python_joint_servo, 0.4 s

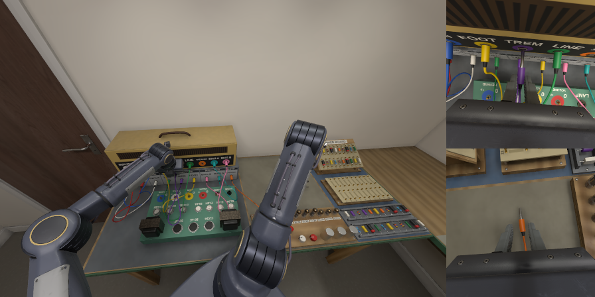R joints 62 32 -12 92 -57 30 103, 141 -728 64, -31 -43 -85, -82 58 0, 28. L joints -13 79 62 61 -85 72 36, 565 -187 170, 30 -21 -93, -57 -82 0, 13. Torso joints 558. Base. Head -40 41. Camera 38 -57 760, 58 -48 -66, -64 -77 0
right.servo_j([1.077, 0.566, -0.216, 1.597, -1.000, 0.530, 1.799])
right.gripper.move(0.028)
left.servo_j([-0.230, 1.374, 1.077, 1.067, -1.487, 1.264, 0.622])
left.gripper.move(0.013)
torso.move(0.558)
base.move(0.000, 0.000, 0.000)
head.move(-0.698, 0.715)

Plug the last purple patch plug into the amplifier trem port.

left.servo_j([-0.252, 1.390, 1.064, 1.017, -1.502, 1.234, 0.603])
left.gripper.move(0.000)
